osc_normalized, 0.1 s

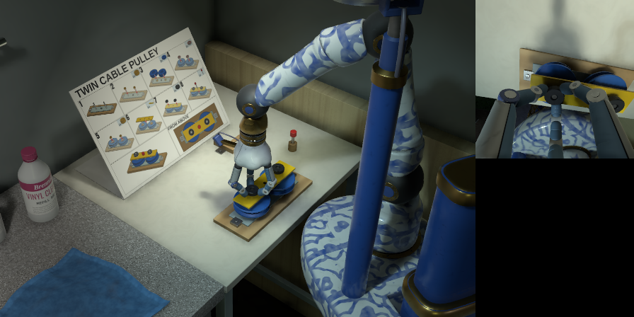R 263 255 81, 0 0 -100, 19 -98 0, 25, tips 0 -21 145, 18 7 145, -16 13 145. Base. Camera -831 706 1130, 73 -28 -63, -35 -94 0

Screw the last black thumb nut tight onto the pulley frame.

[0.002, 0.000, 0.006, 0.000, 0.000, 0.000, 0.72, 0.000, -0.091, 0.038, 0.151, 0.015, 0.066, -0.087, 0.121, 0.066, 0.000, 0.000, 0.000]
